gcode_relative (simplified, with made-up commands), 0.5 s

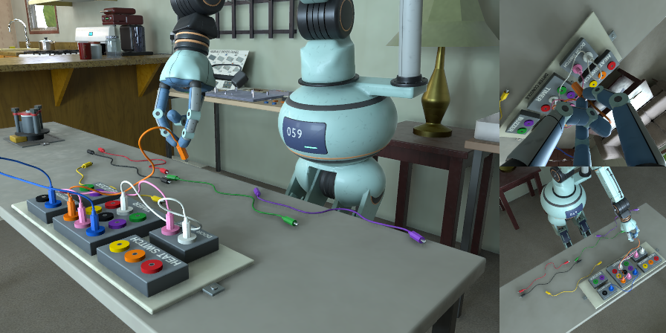R 542 121 898, 31 15 -94, 91 22 34, 16, tips 0 29 103, 9 3 145, -9 3 145. Base. Camera 977 730 1068, -67 -68 -28, -71 70 -1

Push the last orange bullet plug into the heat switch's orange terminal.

G91 G1 X87.7 Y40.8 Z-44.1 A2.2 B-17.4 C-6.4 S0.6
